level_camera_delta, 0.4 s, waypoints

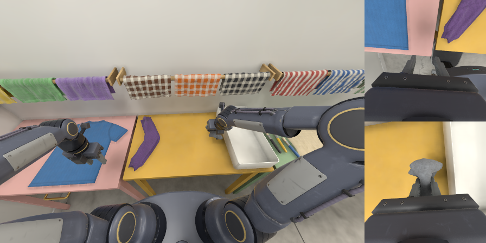R 181 548 420, -1 91 41, 100 0 1, 23. L -375 520 221, 0 100 -1, 100 0 5, 48. Base. Head -3 49. Camera 691, 0 75 66, 100 0 0

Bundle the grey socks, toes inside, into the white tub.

R641498570500498499496 L500500500 B500500500 E499500
